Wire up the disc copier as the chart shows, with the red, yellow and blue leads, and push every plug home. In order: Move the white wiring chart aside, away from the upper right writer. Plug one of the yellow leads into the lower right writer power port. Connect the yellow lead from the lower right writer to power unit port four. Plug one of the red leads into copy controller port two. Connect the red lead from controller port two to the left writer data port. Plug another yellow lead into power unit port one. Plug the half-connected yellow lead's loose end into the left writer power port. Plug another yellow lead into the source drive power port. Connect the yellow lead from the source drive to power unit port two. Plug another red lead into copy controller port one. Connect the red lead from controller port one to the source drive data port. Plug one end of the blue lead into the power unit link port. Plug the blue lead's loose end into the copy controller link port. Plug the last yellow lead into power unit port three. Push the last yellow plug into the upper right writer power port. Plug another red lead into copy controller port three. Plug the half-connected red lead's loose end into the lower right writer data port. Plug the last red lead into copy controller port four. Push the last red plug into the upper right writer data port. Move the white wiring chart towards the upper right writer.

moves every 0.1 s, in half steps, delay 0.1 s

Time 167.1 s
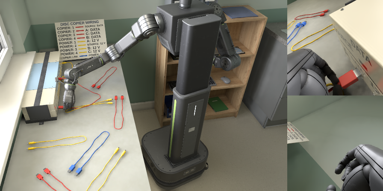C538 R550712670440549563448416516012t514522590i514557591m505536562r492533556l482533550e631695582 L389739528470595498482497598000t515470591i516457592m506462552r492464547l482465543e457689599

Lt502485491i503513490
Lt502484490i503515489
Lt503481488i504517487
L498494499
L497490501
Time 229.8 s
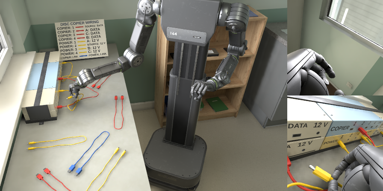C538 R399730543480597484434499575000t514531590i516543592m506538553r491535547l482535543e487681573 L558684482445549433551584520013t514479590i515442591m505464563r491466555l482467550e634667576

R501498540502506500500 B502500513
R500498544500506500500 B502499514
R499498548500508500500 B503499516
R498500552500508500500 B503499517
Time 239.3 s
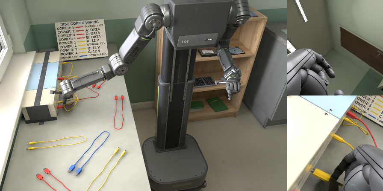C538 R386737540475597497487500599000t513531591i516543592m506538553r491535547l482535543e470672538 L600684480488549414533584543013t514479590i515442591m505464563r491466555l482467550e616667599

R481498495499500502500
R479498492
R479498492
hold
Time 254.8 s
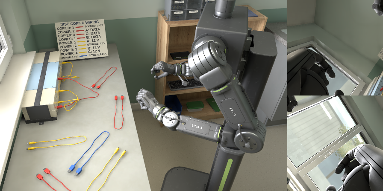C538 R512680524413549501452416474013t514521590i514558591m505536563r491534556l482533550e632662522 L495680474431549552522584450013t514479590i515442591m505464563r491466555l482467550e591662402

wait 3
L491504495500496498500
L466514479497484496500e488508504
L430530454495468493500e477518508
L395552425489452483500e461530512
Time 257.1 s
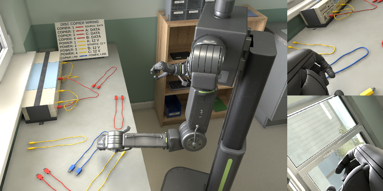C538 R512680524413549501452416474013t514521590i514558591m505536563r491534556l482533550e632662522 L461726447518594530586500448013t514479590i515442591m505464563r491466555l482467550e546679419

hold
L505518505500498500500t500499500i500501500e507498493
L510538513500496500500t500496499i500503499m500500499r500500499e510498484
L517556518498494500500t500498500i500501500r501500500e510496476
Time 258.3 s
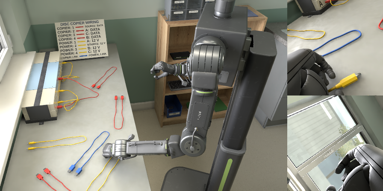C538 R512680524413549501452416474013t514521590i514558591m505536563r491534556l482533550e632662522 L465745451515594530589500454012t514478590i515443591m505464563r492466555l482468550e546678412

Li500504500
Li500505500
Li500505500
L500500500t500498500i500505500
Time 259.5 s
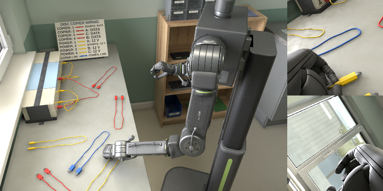C538 R512680524413549501452416474013t514521590i514558591m505536563r491534556l482533550e632662522 L465746451515594530589500454000t514469590i516455592m505464562r492466555l482468550e545678412

L502486502m500500497r500500497l501500498
L502478500i504516488m500500497l501500498
L500470500r500500498
L500464500m500500497r500500498l500500498
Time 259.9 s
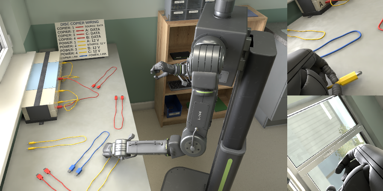C538 R512680524413549501452416474013t514521590i514558591m505536563r491534556l482533550e632662522 L465743451515594530589500454000t515469590i516457591m505464558r492467552l483467547e546678411

L500462500r500500498l500500498
L502474500
Lm500500498r500500498l500499498
hold
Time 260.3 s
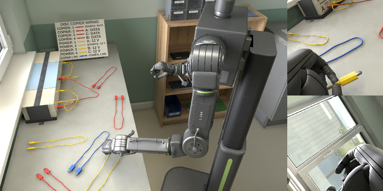C538 R512680524413549501452416474013t514521590i514558591m505536563r491534556l482533550e632662522 L465738451515594530589500454000t515469590i516457591m505464555r492467550l482467545e547678410

L500498502
Lm500499499r500499499l500499499
L498496502500498500500
L492486511500492500500e498502502
L480474525500482500500e493502505
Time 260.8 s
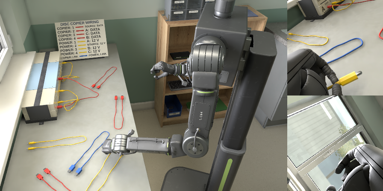C538 R512680524413549501452416474013t514521590i514558591m505536563r491534556l482533550e632662522 L465737451515594530589500455000t515469590i516457591m505463553r492466548l482466543e547678410

L463466548500472500500m500499499r500499499l500499500e480502515
L450464567500464500500e468504529
L440466580500460500500e456504543
L436470583498458500500e451504552
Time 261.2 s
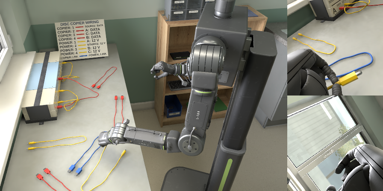C538 R512680524413549501452416474013t514521590i514558591m505536563r491534556l482533550e632662522 L457732461510594533596499472000t515469590i516457591m505462552r492465547l482465543e544678413

L436472583498458500500r499499499e444500559
L436474583500456500500e441496564
L436474585500456500500e435490567
L438476582500458502500e431484567
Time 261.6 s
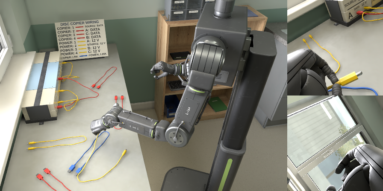C538 R512680524413549501452416474013t514521590i514558591m505536563r491534556l482533550e632662522 L445727476502594534600498499000t515469590i516457591m505462552r491464547l482465543e535678423

L448480569498466502500e438480558
L459486551498474502500e450482544
L478490528500484500500e470488527
L492494511e488494512
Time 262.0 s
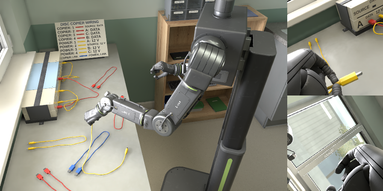C538 R512680524413549501452416474013t514521590i514558591m505536563r491534556l482533550e632662522 L435724488495594532598499519000t514469590i516457591m505462552r491464547l482465543e523675433

Le496498503
hold
hold
hold
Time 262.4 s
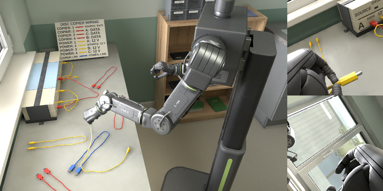C538 R512680524413549501452416474013t514521590i514558591m505536563r491534556l482533550e632662522 L435724489494594533598499521000t514469590i516457591m505462552r491464547l482465543e521674435

hold
L504498499
hold
hold
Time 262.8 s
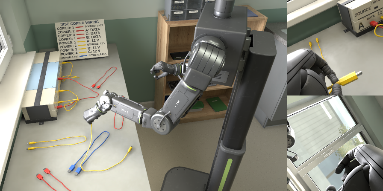C538 R512680524413549501452416474013t514521590i514558591m505536563r491534556l482533550e632662522 L435724489494594533598499521000t514469590i516457591m505462552r491464547l482465543e521675435

L504498497
hold
hold
L502500500
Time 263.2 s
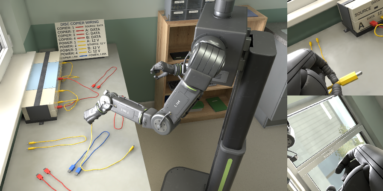C538 R512680524413549501452416474013t514521590i514558591m505536563r491534556l482533550e632662522 L435724489494594533598499521000t514469590i516457591m505462552r491464547l482465543e522675435

hold
L501498496 B501499499
L503498491
L504498487500498500500 B502498498
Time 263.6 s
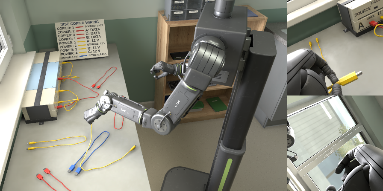C538 R512680524413549501452416474013t514521590i514558591m505536563r491534556l482533550e632662522 L435724489494594533598499521000t514469590i516457591m505462552r491464547l482465543e522675435

L505498481 B503496496
L504498477 B503495495
L504500475498498500500 B504495495
L507500468498496500500 B505494495
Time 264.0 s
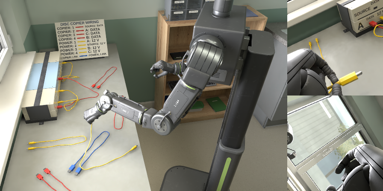C538 R512680527413549502452416475013t514521590i514558591m505536563r491534556l482533550e632662523 L435724489494594533598499520000t514469590i516457591m505462552r491464547l482465543e522675435

L506500462 B506493494
L505498461500496500500 B506492493
L509500458500496500500 B506491492
L510498453500496502500 B507490491
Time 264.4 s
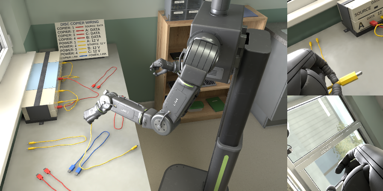C538 R511680532413549503451416475013t514521590i514558591m505536563r491534556l482533550e631662526 L435724489494594532598499521000t514469590i516457591m505462552r491464547l482465543e522676436

L511498449500496502500 B508490491
L507498445500496500500 B508489490
L509500443500494500500 B508489490
L510500441500494500500 B509488489
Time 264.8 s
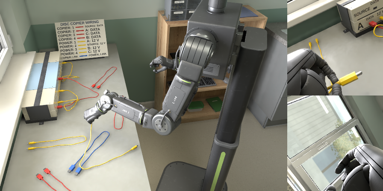C538 R511680540413549506451416477013t514521590i514558591m505536563r491534556l482533550e631662530 L435724489494594533598499520000t514469590i516457591m505462552r491464547l482465543e523677436

L511500440500494500500 B509488489
L512500438500494500500 B509487488
L511498436500494500500e517496451 B510487488
L512498433500494500500 B510487488
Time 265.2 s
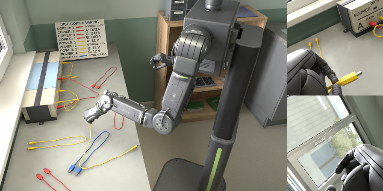C538 R512680549413549509450416479013t514521590i514558591m505536563r491534556l482533550e631662535 L435724490494594533598499521000t514469590i516457591m505462552r491464547l482465543e523677438

L511500433500494500500 B510487488
L511500433500494500500 B510486488
L512498432500494500500 B510486488
L511498432500494500500 B510487488
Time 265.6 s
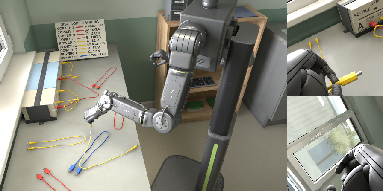C538 R512680558414549512449416480013t514521590i514558591m505536563r491534556l482533550e631662540 L435724490494594533598499521000t514469590i516457591m505462552r491464547l482465543e523676438

L513498431500494500500 B510487488
L512500431 B510487488
L511500436500494500500 B510487488
L511500437498494501500 B510487488
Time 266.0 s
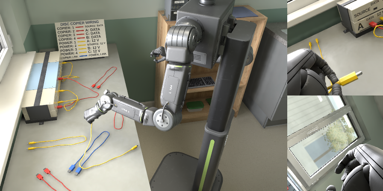C538 R513680568414549515449416482013t514521590i514558591m505536563r491534556l482533550e632662545 L435723489494594533598499521000t514469590i516457591m505462552r491464547l482465543e524674438

L511500439498494501500 B509487489
L511498441500494500500 B509488489
L511500443 B509489490
L510500445500496500500e512480464 B508489490
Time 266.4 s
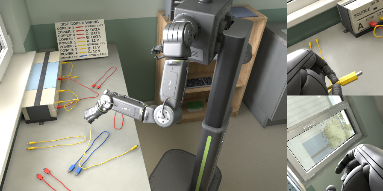C538 R515680577415549518448416484013t514521590i514558591m505536563r491534556l482533550e632662550 L435724490494594533598499521000t514469590i516457591m505462552r491464547l482465543e524672440

L507500446498496501500e512480463 B507490491
L509498451498494501500 B507491491
L508498456 B507491492
L508500460499496498500 B506492493
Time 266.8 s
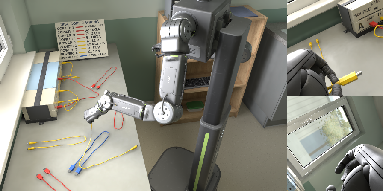C538 R516680583415549521448416486013t514521590i514558591m505536563r491534556l482533550e633662554 L435724489493594532598500521000t514469590i516457591m505462552r491464547l482465543e524668440

L506500463 B505493493
L505498465500496500500 B505493494
L505498470 B505494495
L505498476 B504496496
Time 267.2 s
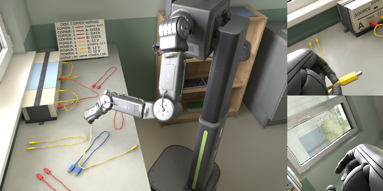C538 R517680588416549522447416487013t514521590i514558591m505536563r491534556l482533550e633662557 L435724489494594532598499521000t514469590i516457591m505462552r491464547l482465543e524666442

L504500483500498500500 B503497497
L504500485 B502497497
L502500490
L502498495 B500499499
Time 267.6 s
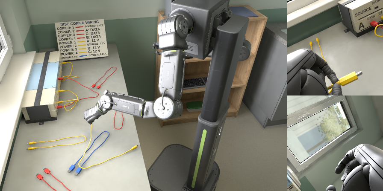C538 R517680591416549523447416487013t514521590i514558591m505536563r491534556l482533550e633662558 L435724489494594533598499521000t514469590i516457591m505462552r491464547l482465543e524665442

L502498495 B501499500
L503498492 B502499499
L503500488 B503498497
L505500482 B504497496
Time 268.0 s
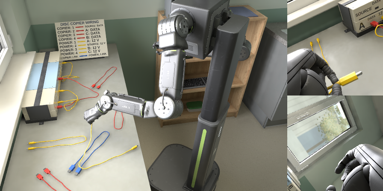C538 R518680592416549523447416487013t514521590i514558591m505536563r491534556l482533550e633662559 L435723488494594533598499521000t514469590i516457591m505462552r491464547l482465543e524664442

L508500479500498500500 B505496495
L510498474 B506496494
L512498468500496500500 B507495493
L513498461 B509494492
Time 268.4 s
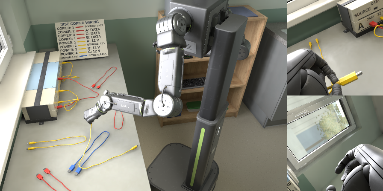C538 R518680595417549525447416488013t514521590i514558591m505536563r491534556l482533550e633662560 L435724489494594533598499520000t514469590i516457591m505462552r491464547l482465543e524662443

L515500457500496500500 B510493491
L515500453498494501500 B510492490
L518500449 B511492490
L520498446500494500500 B512492489
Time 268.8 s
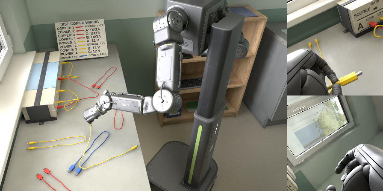C538 R518680602417549527447416490013t514521590i514558591m505536563r491534556l482533550e632662563 L434724489494594533598499521000t514469590i516457591m505462552r491464547l482465543e523659446

L520498443500494500500 B512491488
L521500440500494500500 B513490488
L522500439499494498500 B513490488
L521500438497494499500 B513491488
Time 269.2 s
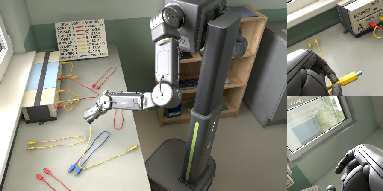C538 R519680610418549530446416491013t514521590i514558591m505536563r491534556l482533550e631662567 L434724490494594533598499521000t514469590i516457591m505462552r491464547l482465543e523654449

L521498438498494501500 B513491487
L521500435500494500500 B513490487
L521500437500494500500 B513490488
L521498441500494500500e511464475 B513491488
